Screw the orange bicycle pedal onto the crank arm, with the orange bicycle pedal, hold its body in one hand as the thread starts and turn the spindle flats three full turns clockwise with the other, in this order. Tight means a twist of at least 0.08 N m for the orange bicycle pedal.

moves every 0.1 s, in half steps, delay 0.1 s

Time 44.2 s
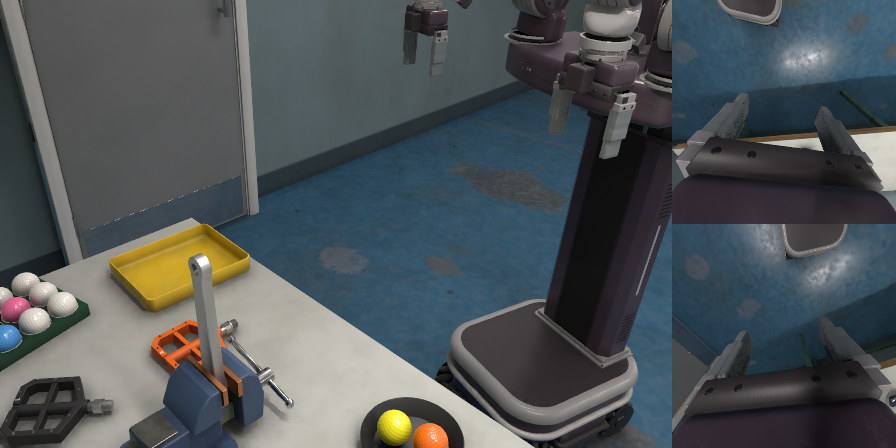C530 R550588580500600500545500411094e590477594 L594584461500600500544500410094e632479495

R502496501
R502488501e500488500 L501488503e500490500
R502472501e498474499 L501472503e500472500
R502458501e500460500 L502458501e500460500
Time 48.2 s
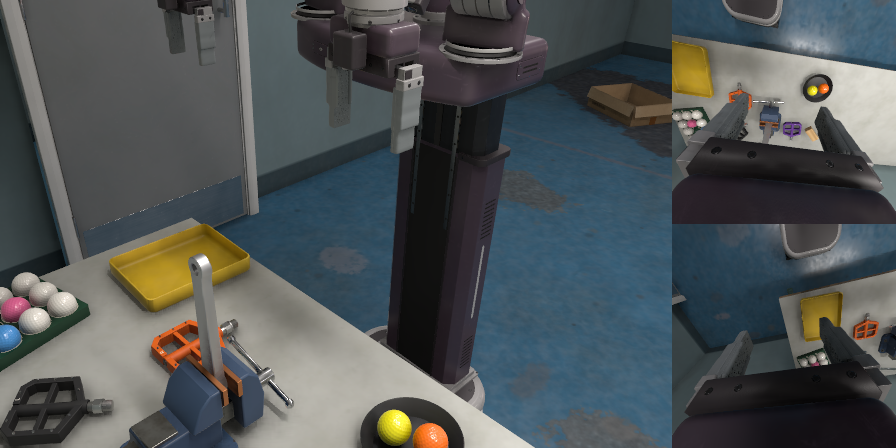C530 R433567517500600500567500425094e472456542 L507563413500600499566500425094e537458457

B533491511
B527493509
B520494506
B512496504
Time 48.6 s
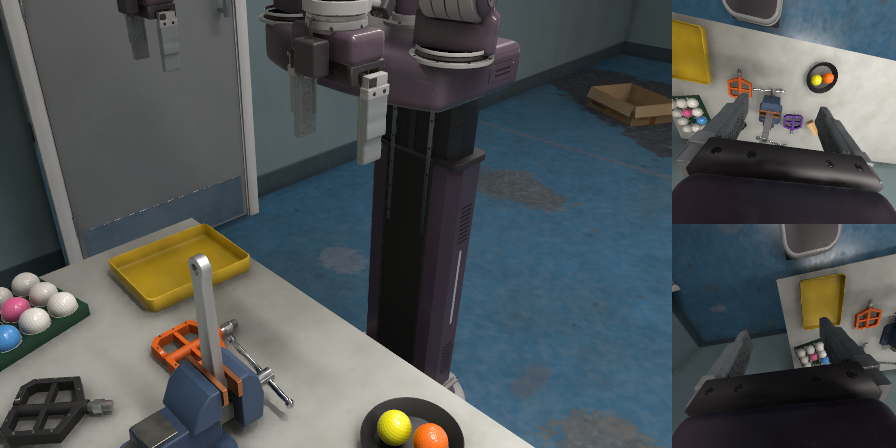C530 R421567507500600500569500428094e457455532 L497563406500600499568500427094e526458450

B505499502
hold
hold
hold
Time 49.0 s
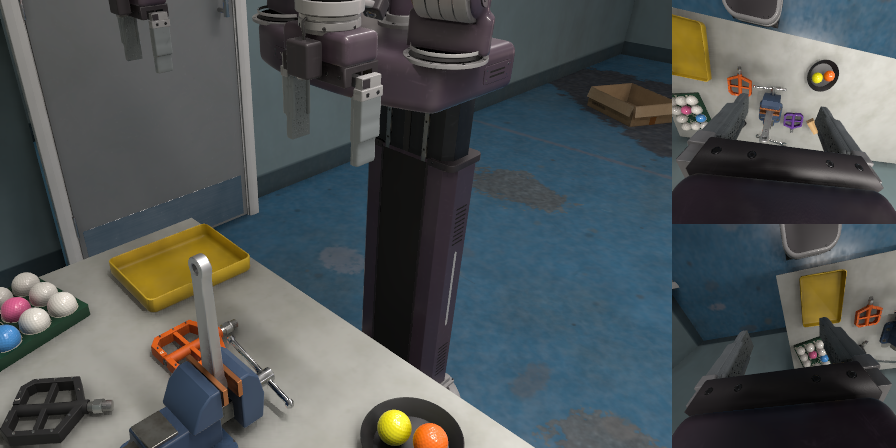C530 R420567506500600500569500428094e454455530 L497563405500600499569500427094e524458448

hold
hold
hold
hold
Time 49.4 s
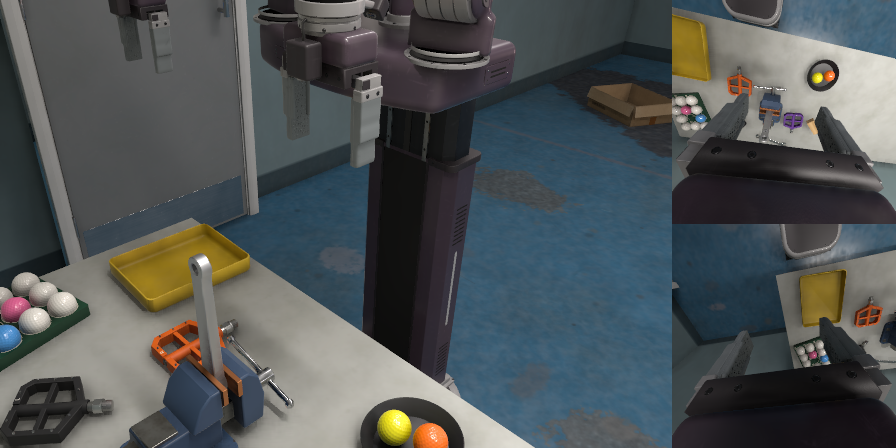C530 R419567505500600500569500428094e454456530 L496563405500600500569500427094e523458448

hold
L492508504500508500500
L479522505500516500494
L463542508500530500500
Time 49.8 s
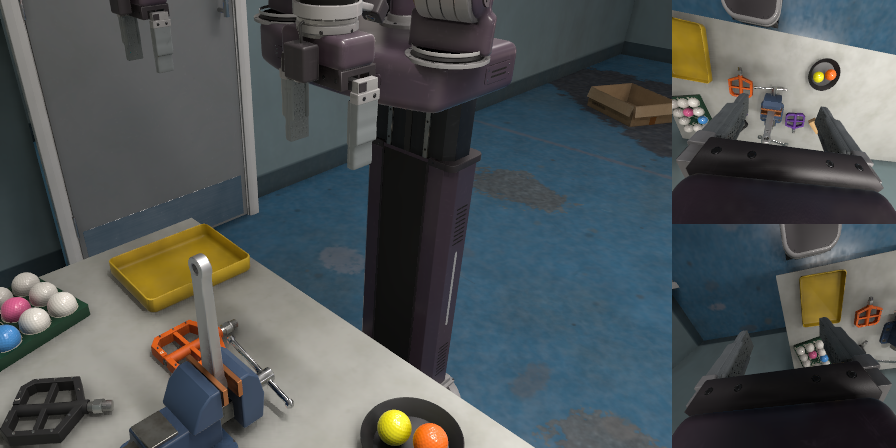C530 R420567506500600500569500428094e454456530 L495564405500600499566500424094e523458447

L446560512500542500491
L434574516500552500500
L428582516499560502494
L424586516501562503500
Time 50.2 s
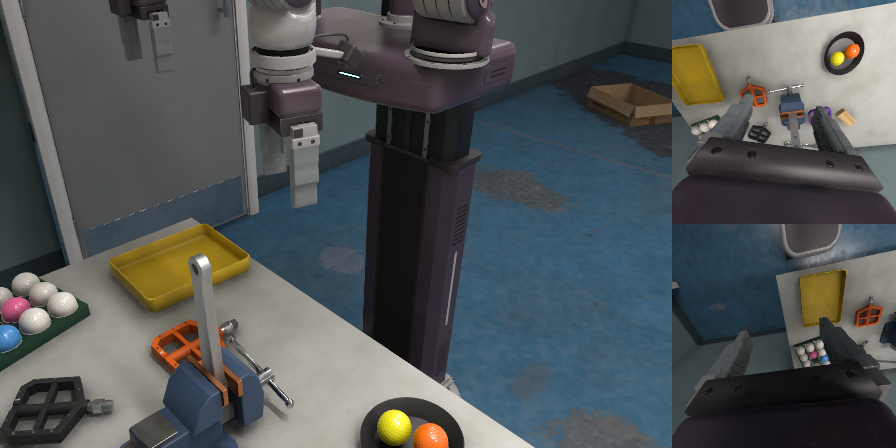C530 R420567505500600500569500428094e454456530 L482579407501600500537500407076e512466442

L424586516501562503495
L423586518499562502500
L423586518499562504494
L424586516499562504500
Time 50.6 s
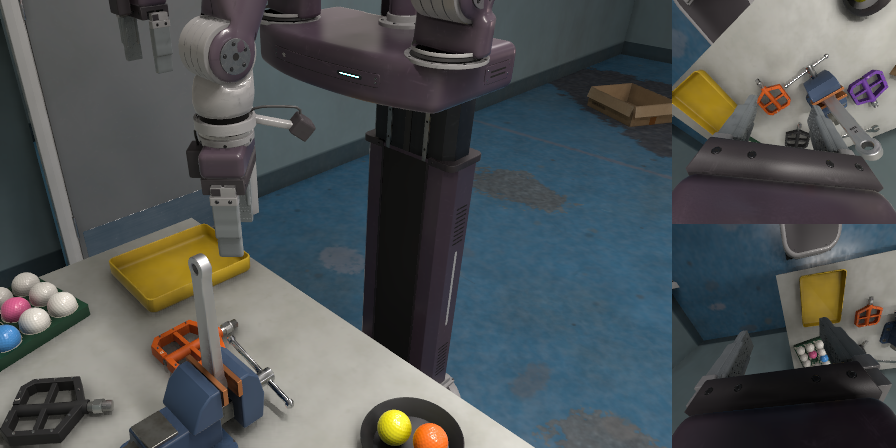C530 R419567506500600500569500428094e454456530 L465598410501600500491500400065e496481436

L424588516499562502495
L424586516501562503500
L428584516500558504497
L442576513499548504500
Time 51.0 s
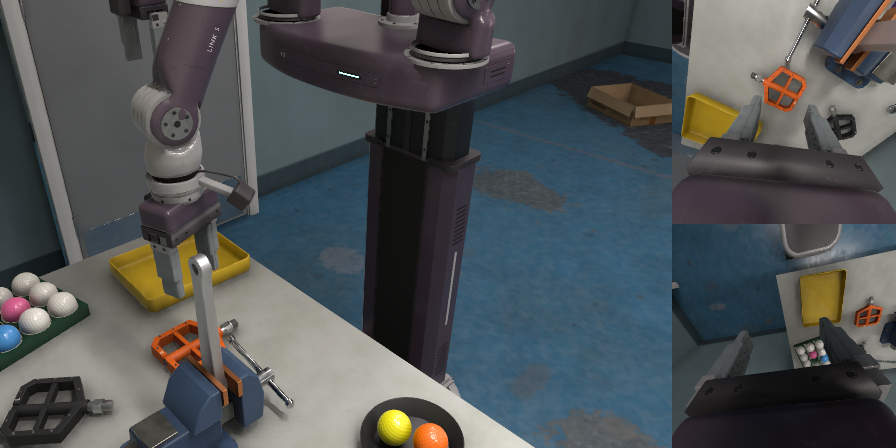C530 R419567506500600500569500428094e454456530 L448617414501600501447501415057e482500436

L456564509499536504500
L475542505499522504500
L490524503499510502500
L497510501
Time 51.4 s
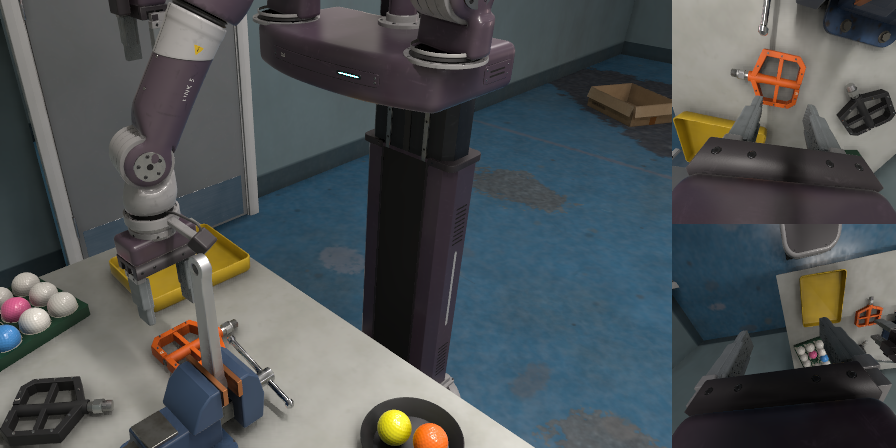C530 R419567506500600500569500428094e454455530 L440629415501600500429501430057e476516437

hold
L500498500
hold
L502500501
L499510502
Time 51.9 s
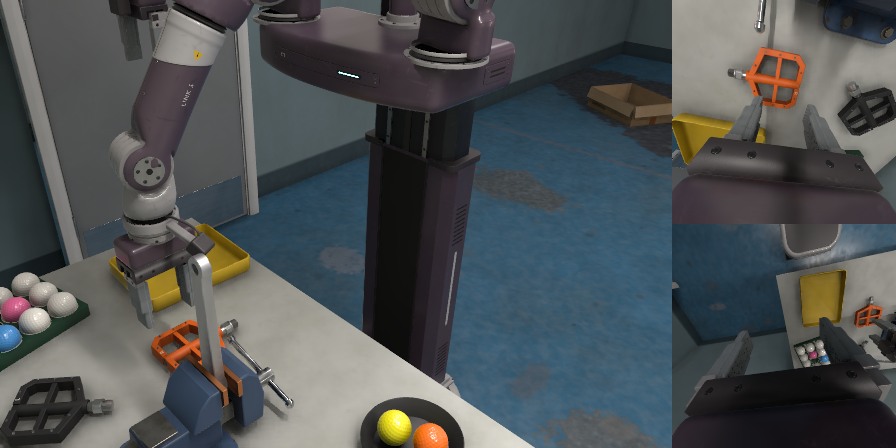C530 R419567506500600500569500428094e454456530 L439630415500600500429500430057e475518437

L497524503
L494542504
L492554505499500502500
L494546504
